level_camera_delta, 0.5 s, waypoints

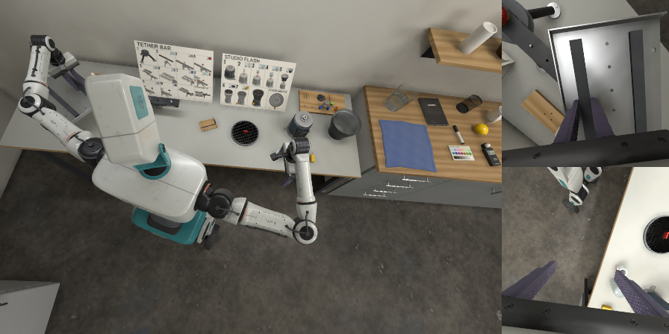R 266 964 355, 0 100 0, -8 0 100, 128. L -769 1049 804, 0 100 0, -64 0 -77, 24. Base. Camera 1218, 12 93 35, 99 -12 0

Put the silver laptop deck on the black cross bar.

R501500500500500500500 L535493531499458500478 B500500500
